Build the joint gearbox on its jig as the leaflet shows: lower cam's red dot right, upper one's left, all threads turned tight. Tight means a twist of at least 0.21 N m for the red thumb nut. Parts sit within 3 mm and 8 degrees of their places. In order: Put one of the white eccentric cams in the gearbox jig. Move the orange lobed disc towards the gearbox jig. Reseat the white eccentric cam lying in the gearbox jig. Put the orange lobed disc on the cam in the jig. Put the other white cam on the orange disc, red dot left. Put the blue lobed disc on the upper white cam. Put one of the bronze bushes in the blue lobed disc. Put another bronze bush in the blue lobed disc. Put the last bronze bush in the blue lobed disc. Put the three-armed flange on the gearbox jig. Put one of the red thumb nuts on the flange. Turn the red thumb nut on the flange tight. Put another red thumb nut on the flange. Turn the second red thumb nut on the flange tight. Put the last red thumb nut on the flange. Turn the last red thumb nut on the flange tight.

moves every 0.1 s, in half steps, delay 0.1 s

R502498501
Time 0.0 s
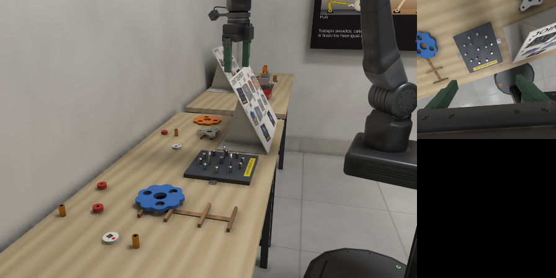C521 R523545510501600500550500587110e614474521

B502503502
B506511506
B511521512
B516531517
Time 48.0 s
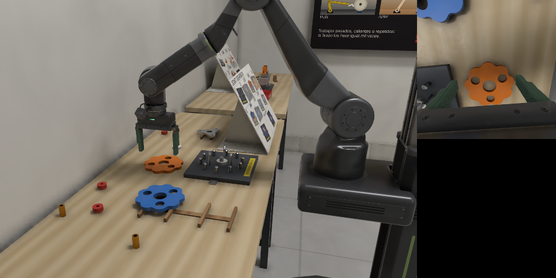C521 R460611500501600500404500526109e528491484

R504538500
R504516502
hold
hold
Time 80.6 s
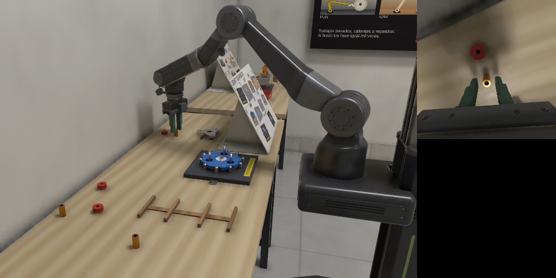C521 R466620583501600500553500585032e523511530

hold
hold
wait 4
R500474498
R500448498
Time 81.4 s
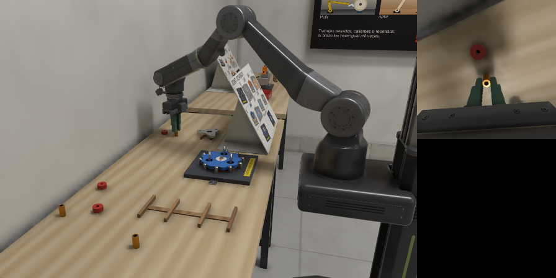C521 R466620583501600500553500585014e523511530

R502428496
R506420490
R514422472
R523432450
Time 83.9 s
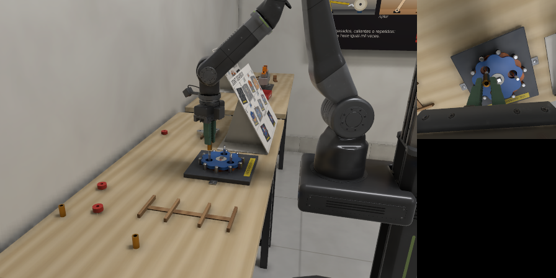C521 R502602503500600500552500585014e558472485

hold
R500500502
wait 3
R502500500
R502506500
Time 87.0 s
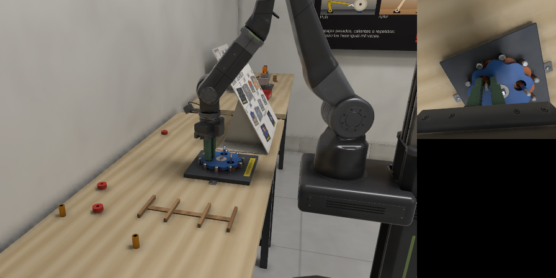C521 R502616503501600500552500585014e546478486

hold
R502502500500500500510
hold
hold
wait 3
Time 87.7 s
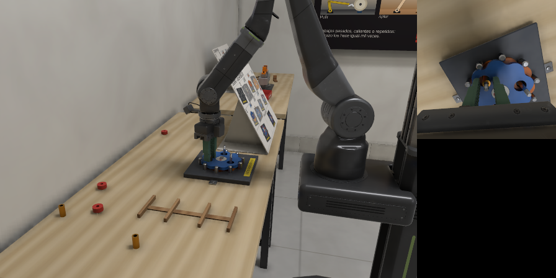C521 R502616503501600500552500585024e546478486

R502486500
R502464500
R500442498
R498428492500498500500
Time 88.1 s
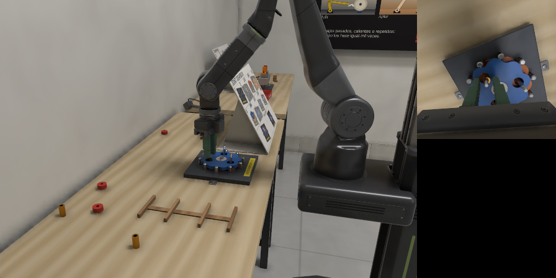C521 R502611503501600500552500585024e549477486

R489434470500494500500
R475458438500490500500
R465480417500486500503
R462494407500484500500
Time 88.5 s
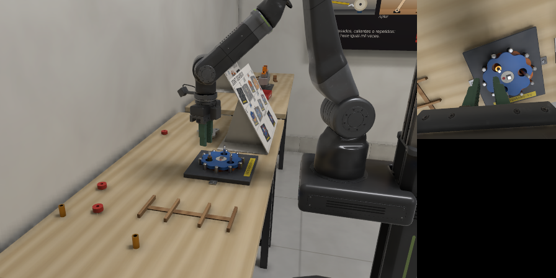C521 R498600494500600500547500588024e558472482

R460498405500484500500
R460500405500484500500
R462500405498484500500
R462500405498484500500
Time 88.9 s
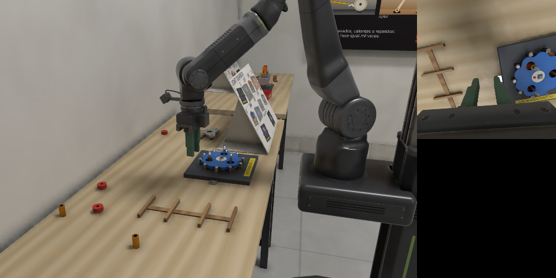C521 R489599473501600501536499593027e555474473

R460500405498484500500
R460500405498484502500
R462500405498484502500
R462498405498484500503
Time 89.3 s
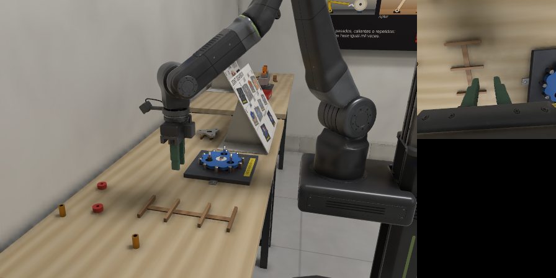C521 R480600451500600501524499597027e549479464

R460498407500484500500
R460498407500484502500
R462498407498484502504
R462498407498484500500
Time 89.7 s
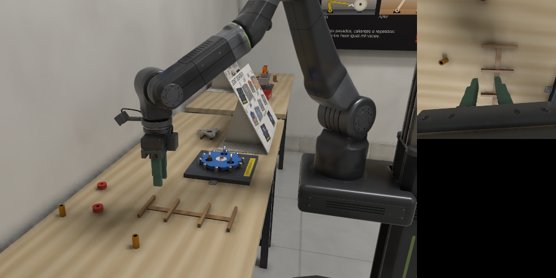C521 R471599430500600501512499599031e544485453

R462506409498486500500
R465520413498486500500
R473538430500488500500
R481558452500492502500
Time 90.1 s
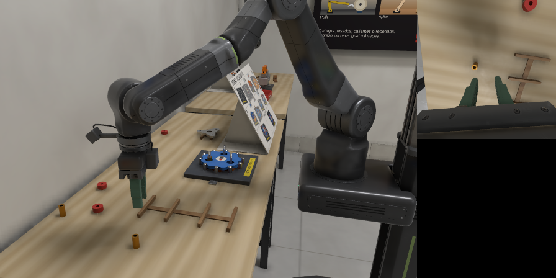C521 R463603410501600500501500600031e537495442

R492562474498494502500
R498552490
R500530500
R502512502
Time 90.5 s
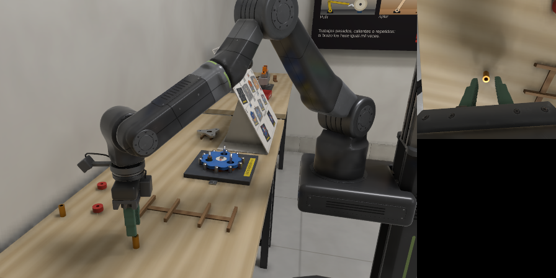C521 R461615405500600500497500600031e532504435

hold
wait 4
R504496502
hold
hold
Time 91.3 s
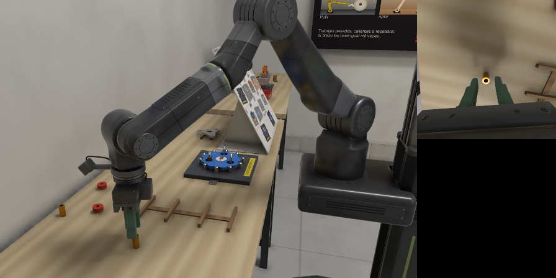C521 R461616405500600500497500600031e531504435

R502498502
hold
R502500502
R502508500
R504516500
R504516500
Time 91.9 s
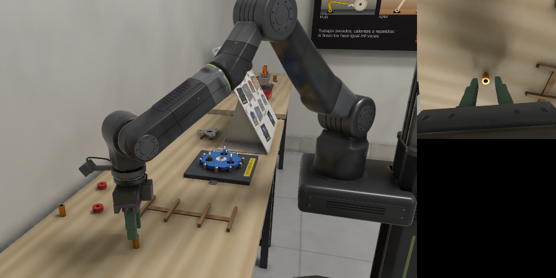C521 R461617405500600500497500600031e531505435

R504514500
hold
hold
R502498500500500500476
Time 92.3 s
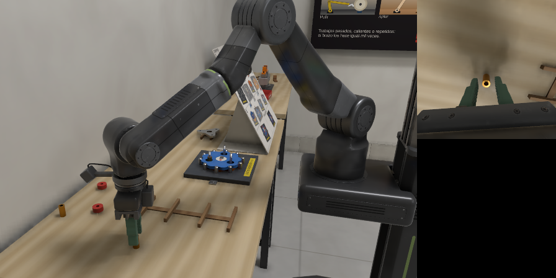C521 R462620405500600500497500600031e530506434

hold
R502498502
hold
hold
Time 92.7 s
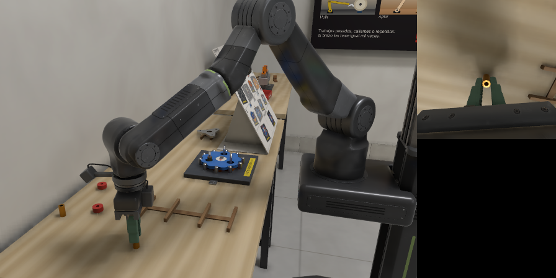C521 R462620405500600500497500600014e530506434

hold
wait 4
R502474500
R502448502
R504430504
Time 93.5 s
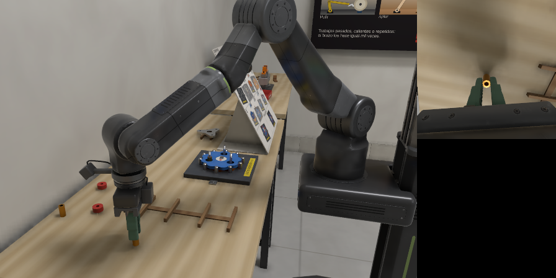C521 R461616404500600500497500600014e531505435

R508422510
R518422526
R529432546
R541454567
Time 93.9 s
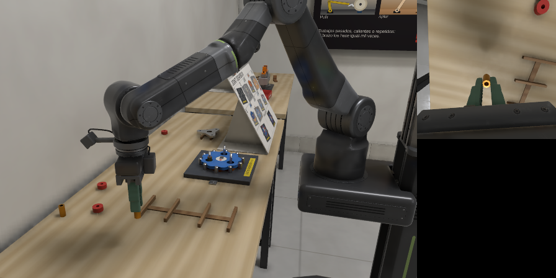C521 R464600408500600500497500600014e537496439

R551476581
R556490587
R558496589
R558498591
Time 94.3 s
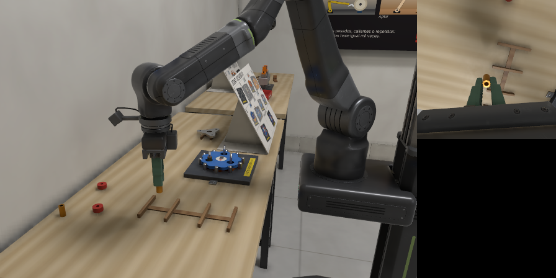C521 R475596426500600500497500600014e545485450

R558498591
R558498591
R558498591
R558498591
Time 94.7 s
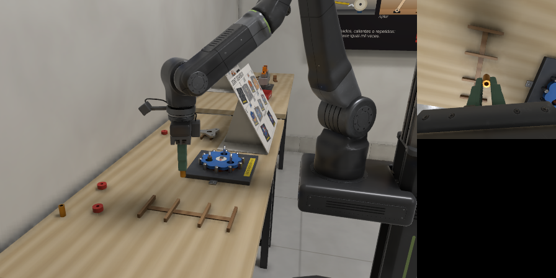C521 R487596446500600500497500600014e554477461

R558498591
R558498591
R556498589
R556498589502502500500
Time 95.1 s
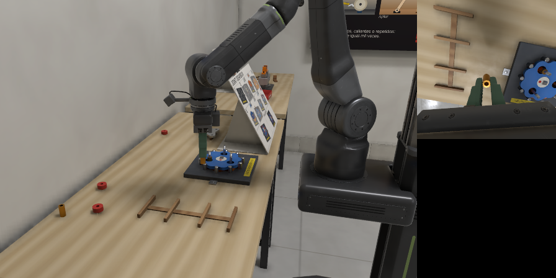C521 R499596466500600499497501600014e563471471

R556498591
R558498591
R558500589
R553508583
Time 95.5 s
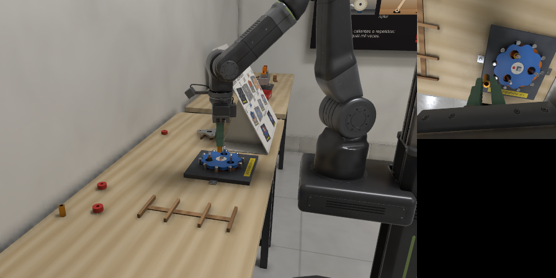C521 R511596486500600500498500600014e571468479

R543516573
R527526546
R512532518
R502522504
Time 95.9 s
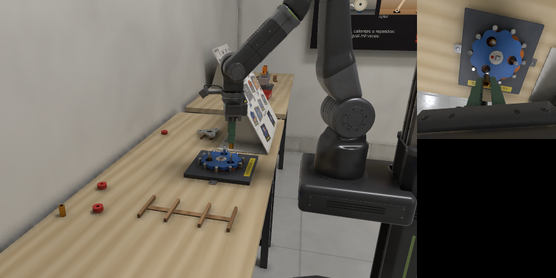C521 R519600499500600500498500600014e573467484

hold
hold
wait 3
R500500500
hold
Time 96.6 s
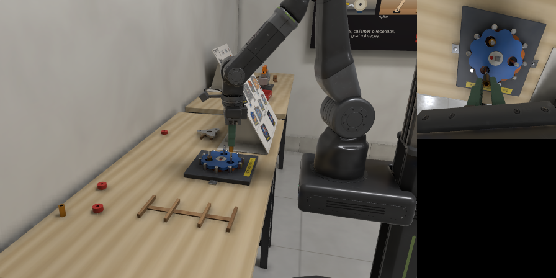C521 R519602499500600500498500600014e570468484

R500500498
hold
hold
R502500502
R502504502
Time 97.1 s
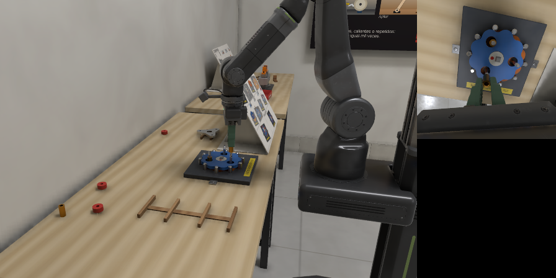C521 R519602499500600500498500600014e570468484

R502508500
R500510500
R500510500
R500510500
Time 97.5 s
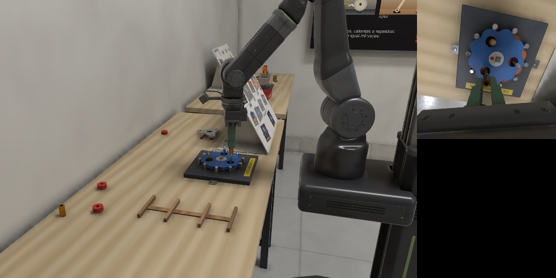C521 R519604499500600500498500600014e568468484

R502510500
R502510500
R502510500
R500510500
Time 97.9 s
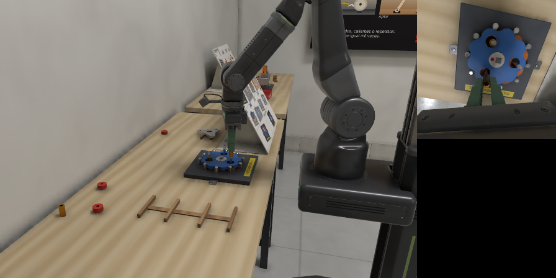C521 R519606499500600500498500600014e566469484

R500510500
R502510500
R502508500
R500508500
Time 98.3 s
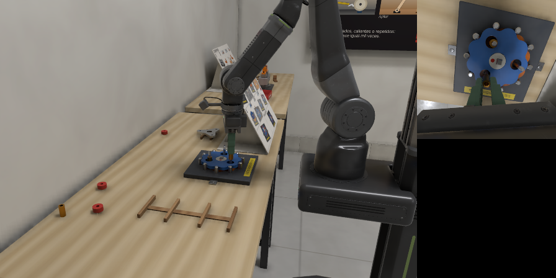C521 R519609499500600500498500600014e563470483

R502510502
R502510500
R502510500
R500510500
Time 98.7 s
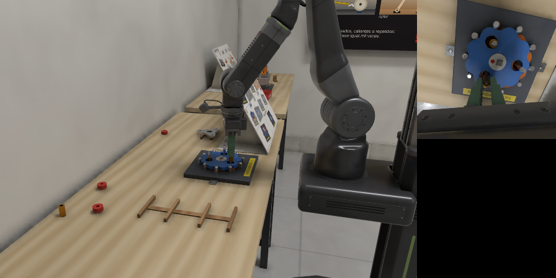C521 R519611499500600500498500600014e561471483

R500510500
R502510500
R502510500
R502510500
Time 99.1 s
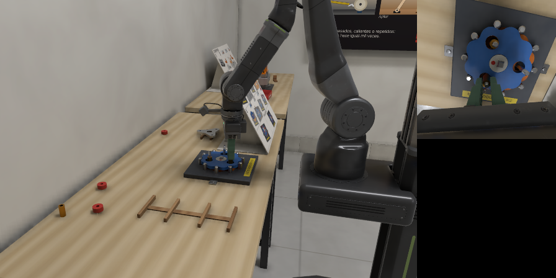C521 R519613499500600500498500600014e558472483

R502510500
R500510500
R500508500
hold
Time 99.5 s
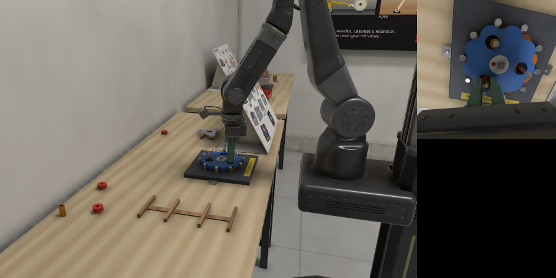C521 R519616499500600500498500600014e555473483

R502502500
hold
hold
R500500500
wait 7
R502500500500500500510
hold
hold
hold
hold
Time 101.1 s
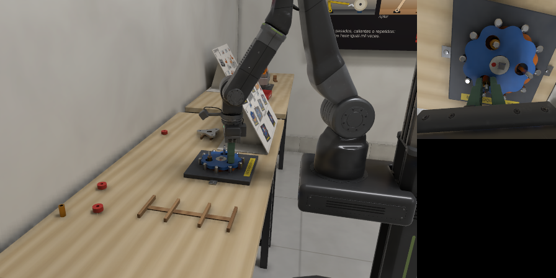C521 R519616499500600500498500600014e555474483

hold
hold
hold
R500494500
R500474500
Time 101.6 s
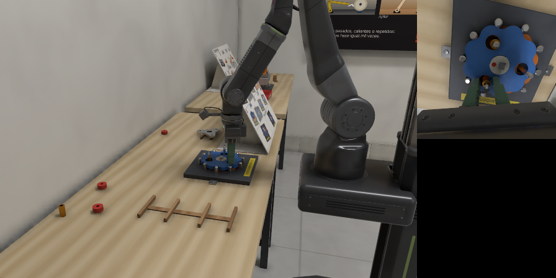C521 R519616499500600500498500600024e555474483

R500450500
R494432496
R480428488
R449450471500502504500
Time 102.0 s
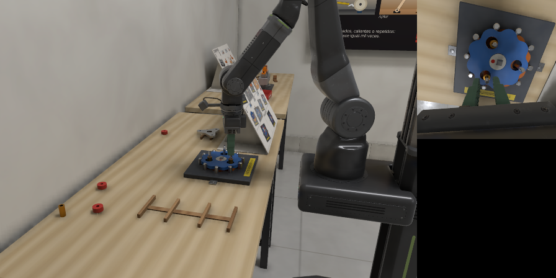C521 R518607498500600500498500600024e565470483

R421476455500504506503
R405494448500506506500
R403500446500506506500
R405500446500504506500
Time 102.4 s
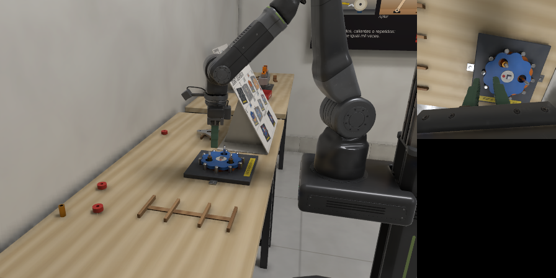C521 R503599490496600501501499600024e564470480

R405498446500504508500
R405500446500506508500
R405500448500506508500
R405500448500504508500
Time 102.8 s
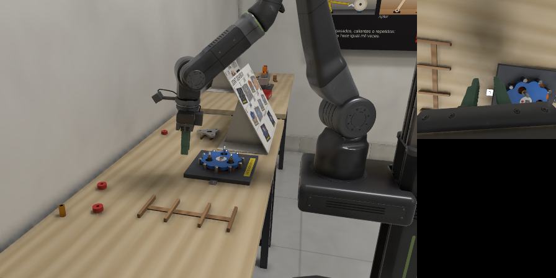C521 R481599477492600502505499600027e552476474

R407498448500504508503
R407498446500504508500
R405498448500504508500
R405498448500504508500
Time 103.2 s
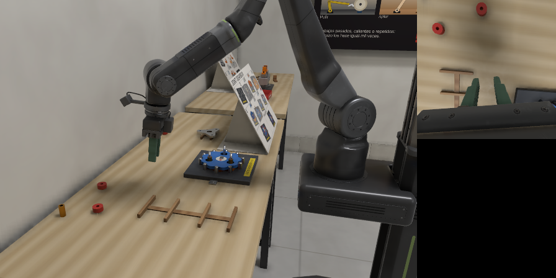C521 R460600465487599503508498600027e540484467

R407498448498504508500
R407498446498504508500
R407498448500506508500
R407498450500506508500
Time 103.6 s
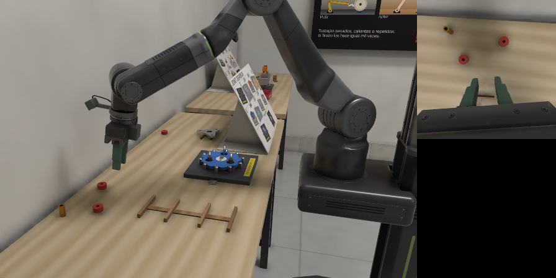C521 R439599453482598503512499599030e528494461

R407500450500504508503
R409508450500504508500
R417522453498504508500
R437548465498502506500
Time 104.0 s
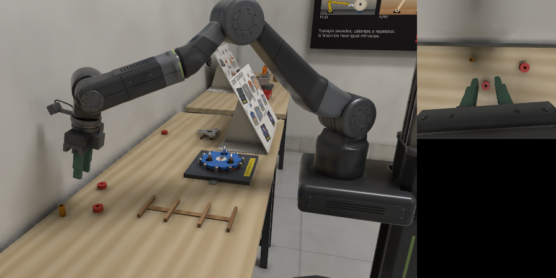C521 R418600441478597505516499599030e517510453

R462564479500502504500
R482560490500500504500
R496540498
R502518502
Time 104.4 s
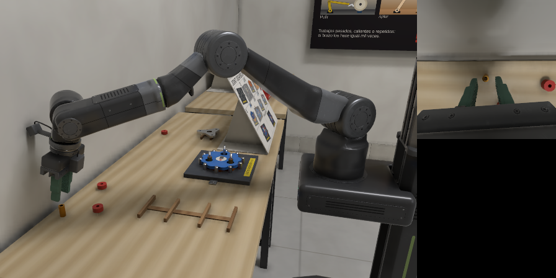C521 R408613436475597505517500598033e509526449

R502504502
hold
hold
hold
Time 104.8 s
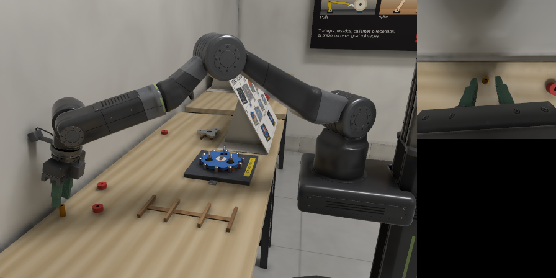C521 R408615436475597504517500599033e508527449

hold
R504496502
hold
R504496502
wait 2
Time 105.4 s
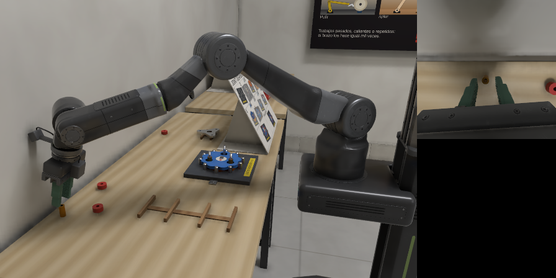C521 R408615436474597504517500599033e508526449

hold
R502506500
R502516498
R502518498
R502514500
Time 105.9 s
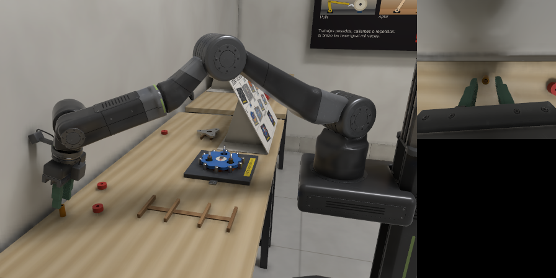C521 R408617435475597504517500599033e508527449

hold
hold
R502498500500500500474
hold
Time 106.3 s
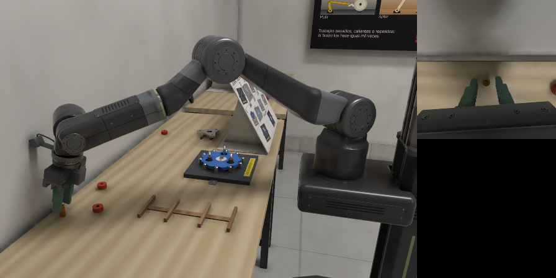C521 R408619435475597504517500599033e508528448

hold
hold
hold
hold
